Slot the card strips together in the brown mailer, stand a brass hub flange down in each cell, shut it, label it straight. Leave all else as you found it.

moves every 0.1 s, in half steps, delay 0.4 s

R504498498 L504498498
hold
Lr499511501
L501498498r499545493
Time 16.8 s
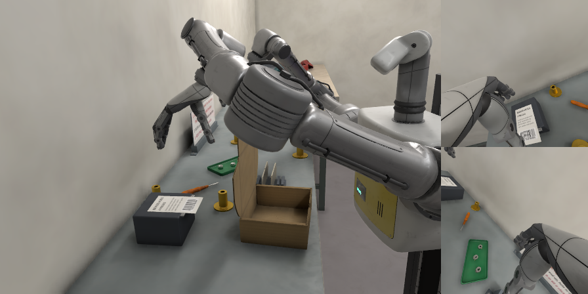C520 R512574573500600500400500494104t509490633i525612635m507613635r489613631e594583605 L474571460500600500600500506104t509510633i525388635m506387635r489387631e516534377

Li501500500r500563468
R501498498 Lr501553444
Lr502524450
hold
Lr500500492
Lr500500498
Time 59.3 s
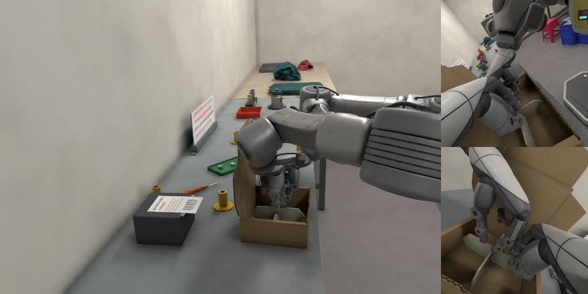C520 R532620464486598484404491528000t517542633i525556635m507556635r489547560e577574553 L528614449505600498476500403012t516464634i525435635m507436635r489457572e557544351

Rt502525489
Rt502524490i497487495m499492496 Lt500501500i500499500m500497501
Rt501512496i499494498m499496498 L502506497t499506501i500495500m500492502
Rt500499500i500500499m500499500 L501498491t498510501i500492500m500488501
Ri499500500m500501500 L503484481500496500500t497516501i500490500m500483501
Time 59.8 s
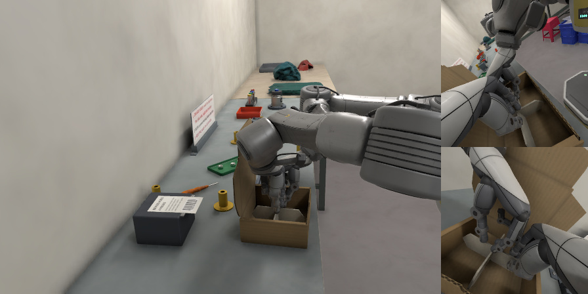C520 R532620464486598484404491528000t517542633i525556635m507556635r489547560e577574553 L528614449505600498476499403012t516464634i525435635m507436635r489457572e557544351

R502496501i499501500 L507466467502490501500t497519500i500489500m500480500
R506484502t500500499i500501500m500501500 L515454455502480501500t499509499i500492500m500490499
R508468503t500499500i500502500m500502500e504478505 L522454448500470500500t500502499m500499499
R513454509t499495500i500506500m500506500r500499501e510462511 L522458443500466500500m500504500
R520444520t499491500i500511500m500511500r500498505e516462520 L517462440502466501500t500498500
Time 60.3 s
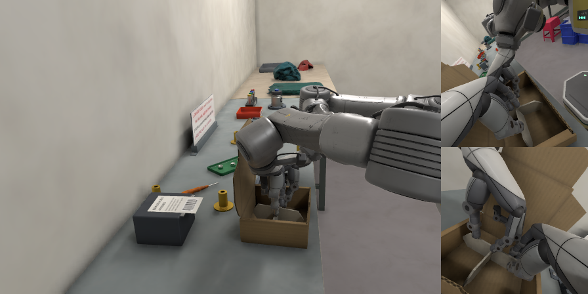C520 R532620464486598484404491528001t517540634i525557636m507557635r489547560e577574553 L528613445505600498478499402036t514475635i525426635m507422636r489457572e558544349

R530438538t498489500i500513500m500512500r500499505 L505470434502464501500
R540434559501500498500t498489500i500512499m500512500r500499506 L491474430503464502500m500501500
R536446578502504497500t498489500i500511499m500511500r500499506 L481480426504466505500
R519460593506508494500t498491500i500509500m500510500 L478484424506466506500
R502478601507512493500t499495500r500499504e554476561 L474486422506466506500
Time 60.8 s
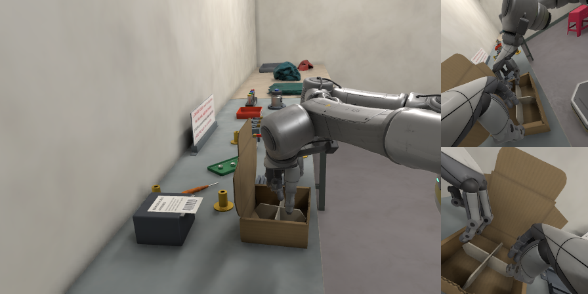C520 R535610467486598483404491528016t516533634i525566636m507565635r489545563e579567556 L532602430504600501507501400045t514480634i525419635m507418635r489457572e574542333

R486490603508514491500t500499500r500499502e550486556 L472486422506466506500
R479498606509514489500e545496548 L473486423506466506500
R477500606511516490500e541498540 L473486423506466506500
R478498605510516492500e540498538 L474484422506466506500
R478498605510516492500e538500534 L474484422506466506500
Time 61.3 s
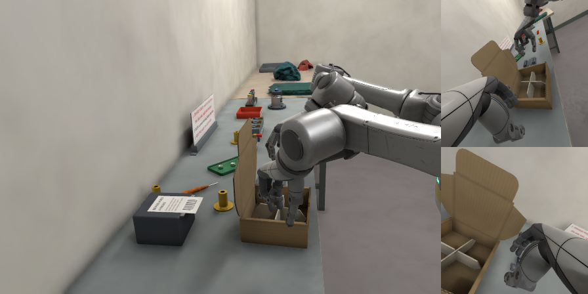C520 R540599490489599488406494534044t514520634i525580635m507581635r489544571e592559572 L525597409499600507538507408045t514480634i525419635m507419635r489457572e592547319

R479498603510516492500e534500529 L477486428506468506500
R478498605510516492500e531500525 L479488437504470505500
R478498605510516492500e527498520 L485490453502478504500
R478500605510516492500 L491492470502486504500
R478500605509516494500 L495494485501492503500
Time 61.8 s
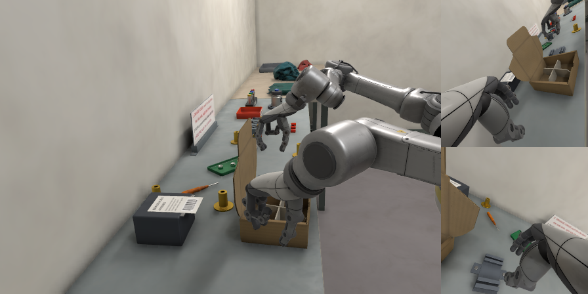C520 R533599518497600497411499547044t514521634i525580635m507581635r489543571e604558584 L517594388491599512565515425045t514480634i525419635m507419635r489457572e607553312

R478500605509516494500 L500496496
R478500605510516492500
R479498603510516492500
R479498603510514492500e502500501
R479498603512514493500e498500499
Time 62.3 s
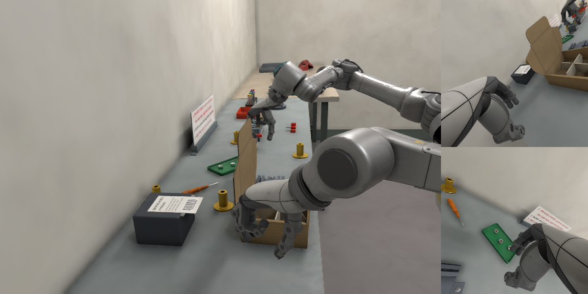C520 R527599547505600504419501559044t514521634i525580635m507581635r489543571e611558590 L513592379486598513575519437045t514480634i525419635m507419635r489457572e613555310

R476498604510516495500e492502495
R476500604509516494500e487502491
R477498602510514492500
R477498602512514493500
R476500604512516493500
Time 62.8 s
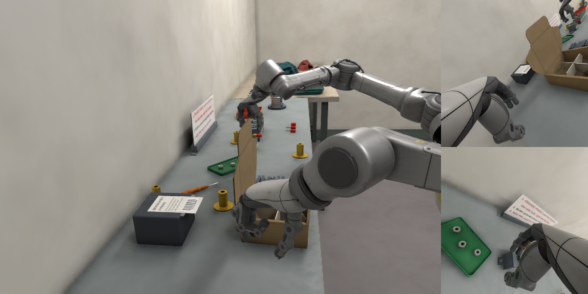C520 R521599575515598511429503570044t514521634i525580635m507581635r489543571e613558591 L513592379486598513575519436045t514480634i525419635m507419635r489457572e613555310

R476500604512516493500
R477502602512514493500
R477506599512514493500
R481524581508512495500
R489546550507508497500e469528475
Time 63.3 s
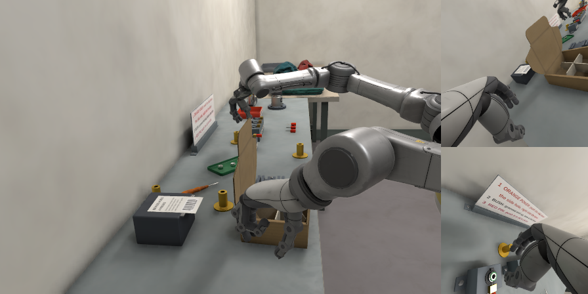C520 R515599603525596516440502580044t514521634i525580635m507581635r489543571e608560588 L513592379486598513575519436045t514480634i525419635m507419635r489457572e613556310

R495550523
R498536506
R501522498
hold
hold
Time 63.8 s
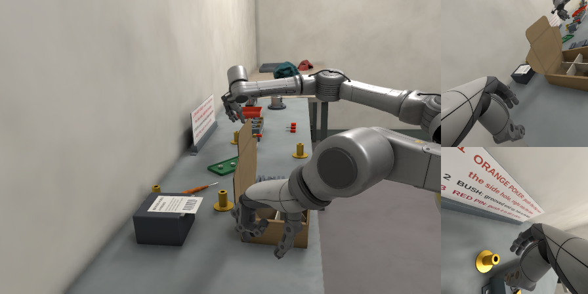C520 R511606624532593518449501586044t514521634i525580635m507581635r489543571e597565580 L513592379486598513575519436045t514480634i525419635m507419635r489457572e613556310

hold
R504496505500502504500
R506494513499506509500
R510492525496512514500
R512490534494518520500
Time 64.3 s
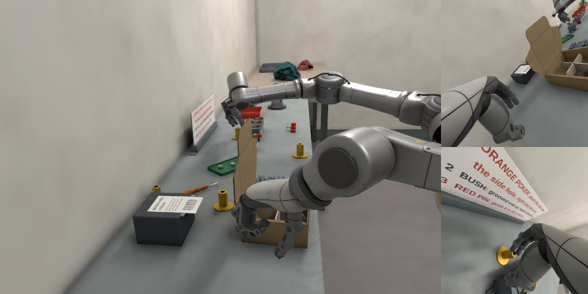C520 R510610624532593519449500586044t514521634i525580635m507581635r489543571e597568580 L513592379486598513575519436045t514480634i525419635m507419635r489457572e614556310

R511492538492520523500
R511496538494520525500
R511500538494520525500
R511502535493520522500
R509502527495514518500
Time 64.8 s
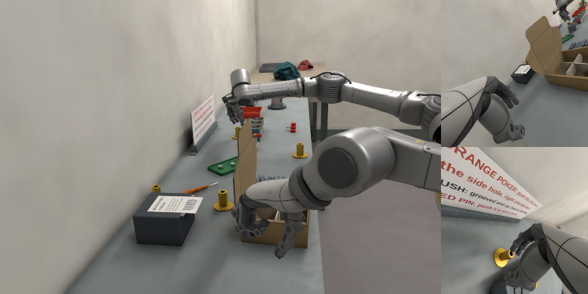C520 R511609629522597513458497591044t514521634i525580635m507581635r489543571e599568583 L513592379486598513575519436045t514480634i525419635m507419635r489457572e614556310

R508502517498508511500
R505500508500504504500
hold
hold
hold
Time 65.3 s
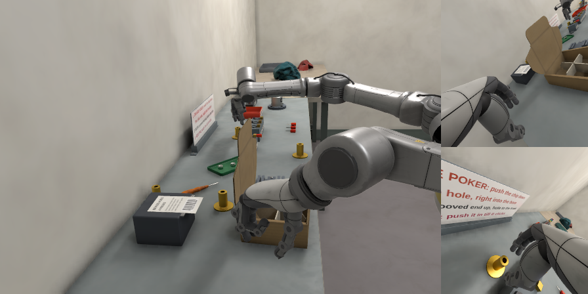C520 R513609638504600506474496596044t514521634i525580635m507581635r489543571e604570587 L513592379486598513575519436045t514480634i525419635m507419635r489457572e614556310

R497508501499500502500t500503500i500496500m500497500
R492520505t501505500i500495500m500496500
R491534503i500495500m500496500
R493540503t500503500i500495500m500496500
R499536502t500503500i500495500m500496500e489518495
R502526501i500495500m500496500e495512497
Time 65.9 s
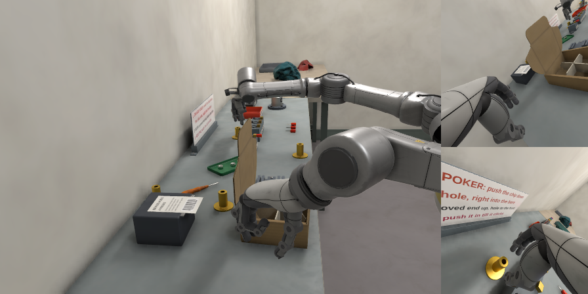C520 R512610639503600505475496597043t514521634i525580635m507580635r489543571e604570587 L513592379486598513575519436045t514480634i525419635m507419635r489457572e613556310

R504514500t500503500i500495500m500496500e497508498
Rt500503500i500495500m500496500e493502496
Rt500503501i500495500m500496501
Rt500503501i500494500m500496501
Rt501504500i500500499m500495500
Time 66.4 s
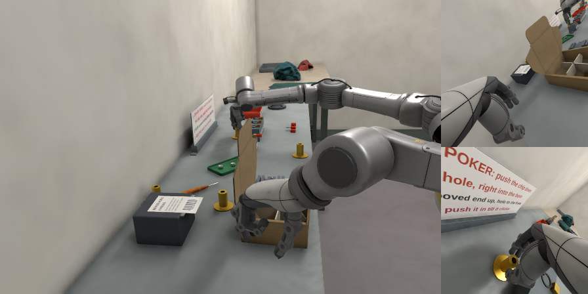C520 R510619640503600505475496597030t515527634i525571636m507574635r489543571e602575586 L513592379486598513575519436045t514480634i525419635m507419635r489457572e614555310

Rm500494499
Rt500501499m500494499
Rt501511498i499492499m499495498r500500499
Rt502519495i499489498m499492496r500500497
Rt501515496i499492498m499495497
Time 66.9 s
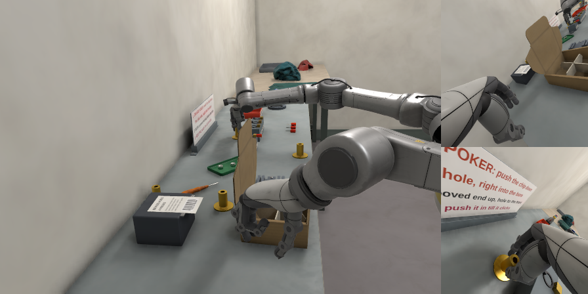C520 R510620640503600505475496597021t515530635i526566636m507567636r489543571e602574586 L513592379486598513575519436045t514480634i525419635m507419635r489457572e613556310

Rt501517495i499492498m500494497r500500497
R503498499t502519494i498491497m500492496r500500497
R503488499t502520494i498490497m500491496r500500497
R503474499t502521493r500500497
R503450499t502522493i498488496m499490496r500501497
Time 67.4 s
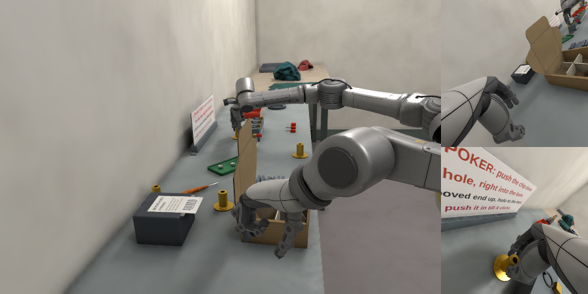C520 R510620639503600505475496597018t515531634i526565635m506566635r489543568e602574586 L513592379486598513575519436045t514480634i525419635m507419635r489457572e613556310

R504426498t502522493r500501497
R505406492500496500500t502525491i498486495m499489495r500501497
R506402480500490500500t502527490i498485494m500488494r500501498
R510424459500480500500t502527490r500501498
R516454439500470500500t502527490r500501499e552470534
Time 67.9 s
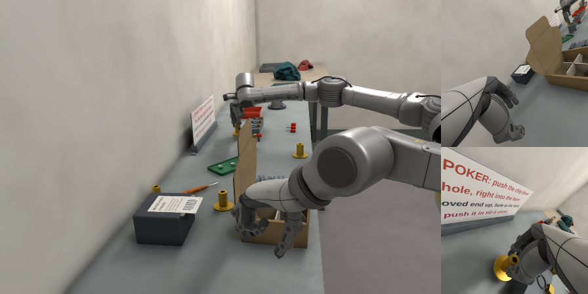C520 R510613640503600505475496597017t516532634i525565636m507566635r489544564e602572585 L513592379486598512575519436045t514480634i525419635m507419635r489457572e614556310

R520480432500464500500t502527490r500501499
R521494430498464499500t502527490
R518500428498464499500t502527490
R516500427498462499500t502527490
R517500425497462501500t502527490m499489495
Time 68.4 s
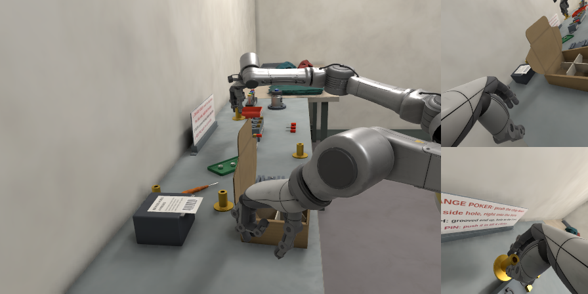C520 R512594629502600506459495591017t516532634i527564635m507565635r489546560e608562589 L513592379486598513575519436045t514480634i525419635m507419635r489457572e614556310

R520500425497462501500t502527490e537494517
R519498422497462501500t502527490e530492512
R522498419498464499500t502527490e525494509
R521500416498464499500t502527490
R520500413497462498500t502527490
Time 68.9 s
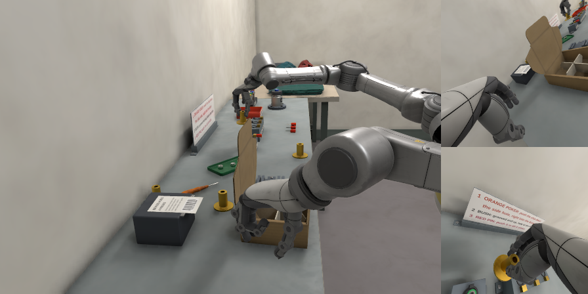C520 R516595610500600507430495572017t516532634i527564635m507565635r489546560e622561596 L513592379486598513575519436045t514480634i525419635m507419635r489457572e613555310

R522500414497462498500t503527490
R522498410497462501500t503527490
R523498405497462501500t503527490
R524500404498464499500t503527490e503492499
R525500399498464499500t503527490i496485494
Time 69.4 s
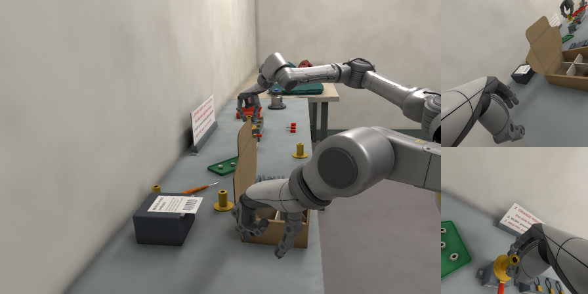C520 R521595588498600506410496544017t516532634i527565635m507565635r489546560e630559599 L513592379486598513575519436045t514480634i525419635m507419635r489457572e613556310

R524500396498464499500t503527490
R523500394498464499500t503527490
R523500394498466499500t503527490
R523498394498468499500t503527490
R523498394498470499500t503527490
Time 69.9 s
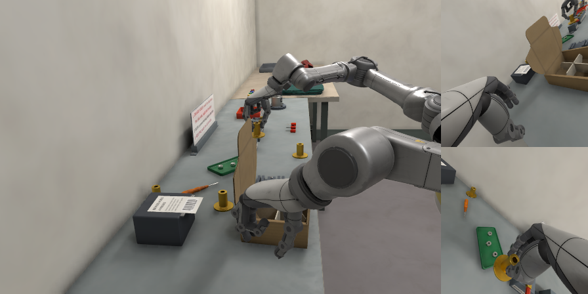C520 R527595562496600506401495512017t516532634i526565635m507565635r489546560e632558600 L513592379486598513575519436045t514480634i525419635m507419635r489457572e613555310

R523498394497474501500t502527490e464492482
R522500395497476501500t502527490
R522498395498476499500t502527490
R520500396498478499500t502527490
R520498396498480499500t502527490
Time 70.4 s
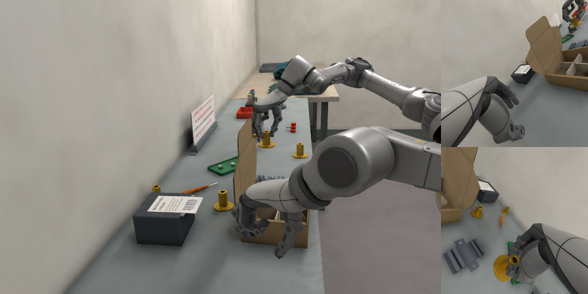C520 R532595534495600505402496482017t516532634i525565635m507565635r489546560e626558597 L513592379486598513575519436045t514480634i525419635m507419635r489457572e613556310

R518498395498482499500t502527490
R517498397498482499500t502527491
R517498397497484501500t502527491m499490496e439492447
R516498398499488502500t502527490e440490442
R515498395499490502500t502527490e436492433
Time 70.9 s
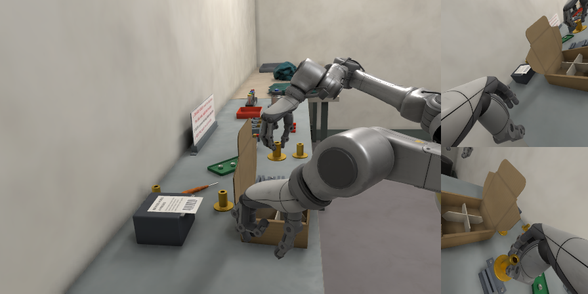C520 R537595505495600503407496463017t516532634i525565635m507565635r489546560e612557590 L513592379486598512575519436045t514480634i525419635m507419635r489457572e613556310

R512498396498490499500t502527490e438494429
R512498401500490500500t502527491e442494427
R511510417499492502500t502527491e453502436
R509522434499494502500t502526490
R506526466t502527490
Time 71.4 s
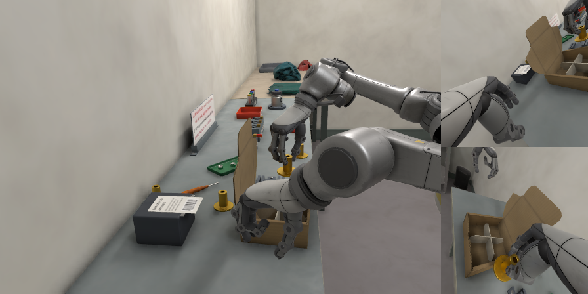C520 R540595476494600502413496452017t516532634i525565635m506565635r489546560e596554575 L513592379486598512575519436045t514480634i525419635m507419635r489457572e613555310

R504520491t502527490
R503512502t501526490
Rt501526490i497484493
Rt501526490
Rt501526491
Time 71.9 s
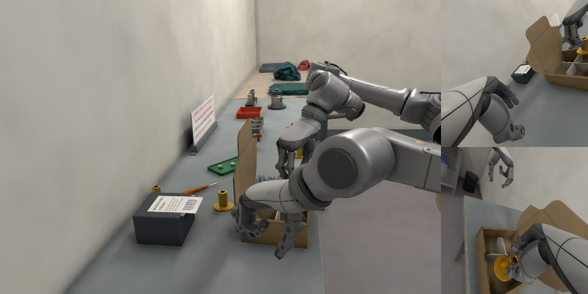C520 R541600459494600502415496447017t516532634i525565635m506565635r489546560e584555560 L513592379486598513575519436045t514480634i525419635m507419635r489457572e613556310

R503498502t501526491
R503506502t501526491
R502516504500498500500t501526491
R502528504t501526491i498484494
R502538504t501526491
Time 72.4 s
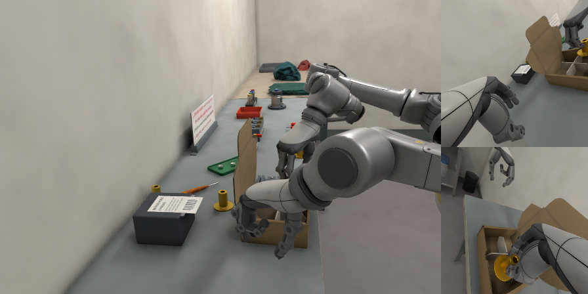C520 R541601459494600502415496447017t516532634i524565635m506565635r489546560e584557560 L513592379486598513575519436045t514480634i525419635m507419635r489457572e613556310

R503546502t500526491
R502546501t500526491
R502540501t500526491
R501532503t500526491
R502522501t500526491
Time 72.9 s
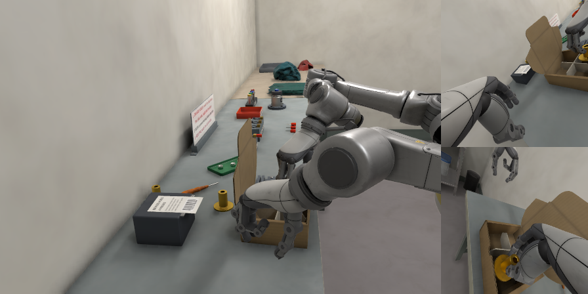C520 R541609460494600502416496446017t516532634i525565635m506565635r489546560e583561561 L513592379486598513575519436045t514480634i525419635m507419635r489457572e613556310

R502516501t500526491
Rt500526491m500490496
R503500502t500526491
Rt500526491
Rt499526491
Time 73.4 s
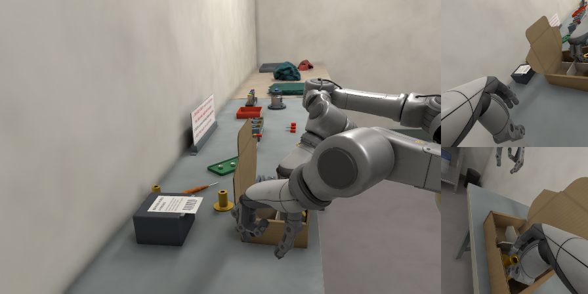C520 R541619460494600502416496446017t516532634i525565635m506565635r489546560e581569561 L513592379486598513575519436045t514480634i525419635m507419635r489457572e613556310

R502500501t499523493i498486495m500492497
R502496501t499510497i499494498m500496498
R502492501t500500499i500501500m499500500
R502476501t500499500m500501500
R502456501i500501500m500501500
R503436502i500501500m500501500e508450498
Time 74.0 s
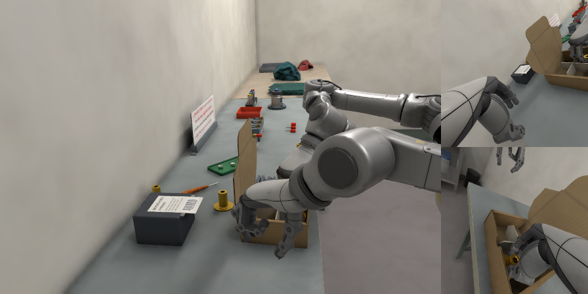C520 R541619460494600502416496446017t515532634i525565635m507565635r489546560e581570561 L513592379486598513575519436045t514480634i525419635m507419635r489457572e613555310

R504422505499498502500t500499500i500502500m500502500e513444501
R504430531500492500500t499496500i500506500m500507500r500498504e529454528
R505446563500484500500t499493500i500509500m500510500r500499506
R505468589498476499500t499491500i500511500m500511500r500499507
R503488602498474499500i500508500r500499506
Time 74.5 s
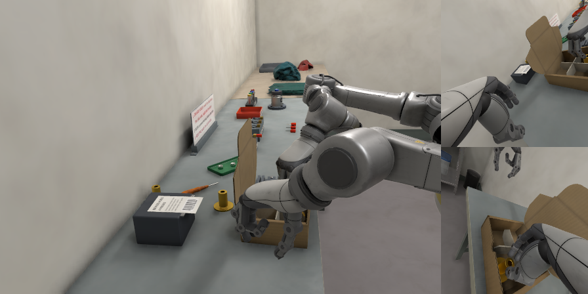C520 R541611460494600502416496446021t515530634i525567635m506567636r489546560e582564561 L513592379486598513575519436045t514480634i525419635m507419635r489457572e613556310

R497498605501472498500m500504500r500499505
R490500603501472498500t500499500
R477498599501472498500i500501500
R464498596500470500500
R444498583500468500500
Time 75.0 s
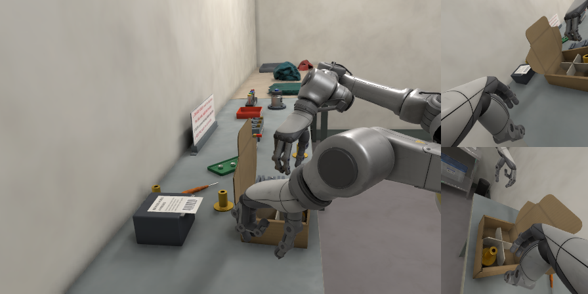C520 R542599477494600500425495434042t514521634i525579635m506579636r489544568e596558577 L513592379486598513575519436045t514480634i525419635m507419635r489457572e613556310

R424500565501468498500 L502498501
R412500534503468499500
R404498505502468501500e422518436
R409498472502468501500e412510415
R417498449502470501500e410506399
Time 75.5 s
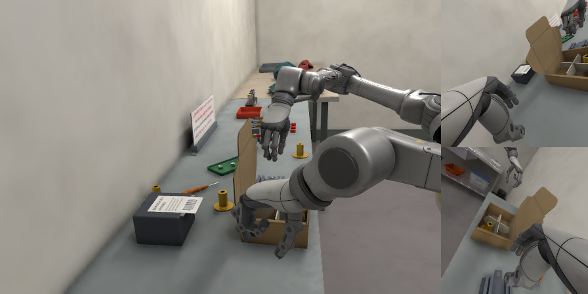C520 R533599502495600498447496416045t514520634i525581635m506581636r489544571e608563588 L513592379486598513575519436045t514480634i525419635m507419635r489457572e613556310

R425498432503472502500e413506387
R430496424503472502500e420500372 Le496504500
R436500418502472501500e431494360
R443506418501474503500
R460524436502480504500
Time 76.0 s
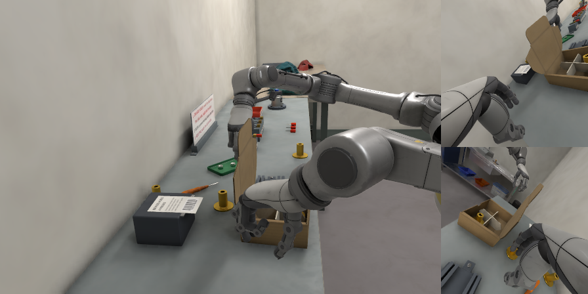C520 R509599502497600497473496404045t514520634i525581635m506581636r489544571e588567571 L513592379486598512575519436045t514480634i525419635m507419635r489457572e613555310

R478544460503488502500
R492544483502494501500
R500532496
R504514500
R504504500
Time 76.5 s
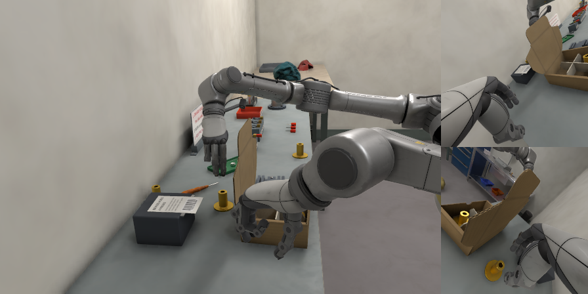C520 R492602482498600496497496400045t514520634i525581635m506581636r489544571e572567537 L513592378486598513575519436045t514480634i525419635m507419635r489457572e613556310

hold
hold
R511508502t500502500i500499500m500498500
R518520505501500503500t501505500i500496500m500495500
R517530506t501506500m500494500
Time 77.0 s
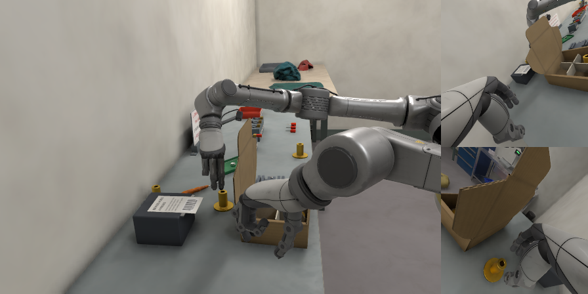C520 R491609480497600497500497400045t514520634i525581635m506581636r489544571e570571534 L513592379486598513575519436045t514480634i525419635m507419635r489457572e613556310

R513536506t501505500i500496500m500494499
R508536503t501505500i500496500m500494499e501518506
R506528502t501504500i500496500m500494500
R504514500t501504500i500496500
Rt501505500i500496500m500495500
